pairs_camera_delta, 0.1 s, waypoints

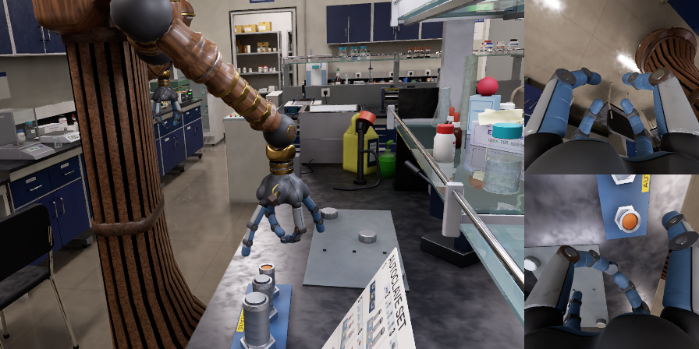R 60 166 1125, 6 96 27, -51 -20 83, 19, tips 0 -19 164, 116 0 177, 0 19 164, -115 0 177. L -468 -260 2161, 4 96 28, 92 7 -38, 60, tips 0 40 179, 39 0 178, 0 -39 178, -39 0 178. Base. Camera 606, -4 -96 -27

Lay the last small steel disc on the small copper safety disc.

R: position x=-28 y=+12 z=-35 rotation rx=-0.2 ry=-0.6 rz=+0.0 grip=-15 thumb thumb_x=+0 thumb_y=+14 thumb_z=-10 index index_x=+0 index_y=+0 index_z=+0 middle middle_x=+0 middle_y=-20 middle_z=-15 ring ring_x=-1 ring_y=+0 ring_z=+0 | L: position x=+1 y=+0 z=+1 rotation rx=+0.0 ry=+0.2 rz=+0.1 grip=-1 thumb thumb_x=+0 thumb_y=+0 thumb_z=+0 index index_x=+0 index_y=+0 index_z=+0 middle middle_x=+0 middle_y=+0 middle_z=+0 ring ring_x=+0 ring_y=+0 ring_z=+0 | base forward=+0 left=+0 turn_left=+0.0
